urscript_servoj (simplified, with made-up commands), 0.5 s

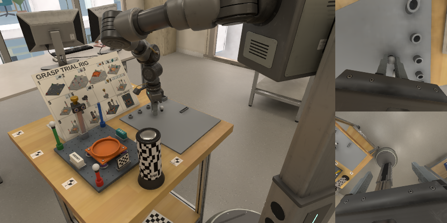R joints 134 35 -89 141 -76 42 -159, 330 -202 489, 0 0 -100, 0 -100 0, 110. L joints 71 44 -111 90 -56 -13 43, 467 355 28, 0 0 -100, 100 -2 0, 20. Torso joints 943. Base. Camera -428 604 601, 80 -28 -53, -34 -94 -1
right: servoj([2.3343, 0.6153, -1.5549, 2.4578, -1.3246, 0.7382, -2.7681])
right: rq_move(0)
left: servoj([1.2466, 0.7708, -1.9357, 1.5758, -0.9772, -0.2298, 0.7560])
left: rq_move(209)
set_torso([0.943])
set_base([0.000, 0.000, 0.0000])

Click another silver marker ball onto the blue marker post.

right: servoj([2.3338, 0.6150, -1.5555, 2.4565, -1.3253, 0.7377, -2.7695])
left: servoj([1.2964, 0.8009, -1.9153, 1.6466, -1.0403, -0.2251, 0.7958])
left: rq_move(255)
set_base([0.000, 0.000, -0.0004])
